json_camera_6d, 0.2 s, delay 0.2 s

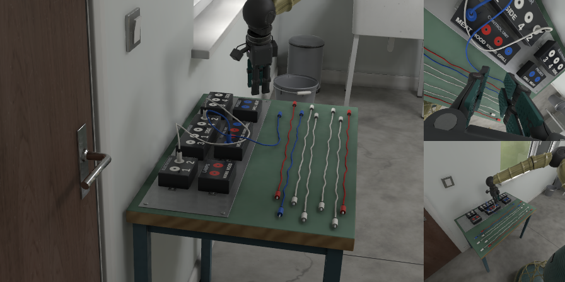R 131 -160 1887, 4 75 66, -22 -64 74, 28. Camera 802, 2 -92 -40
{"arm": {"position": [0.131, -0.160, 1.887], "rotation": [-0.976, 0.170, -0.139, -0.216, -0.636, 0.741], "gripper": 0.028}}

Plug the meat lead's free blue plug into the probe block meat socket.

{"arm": {"position": [0.163, -0.196, 1.960], "rotation": [-0.821, 0.549, -0.158, -0.531, -0.631, 0.565], "gripper": 0.028}}
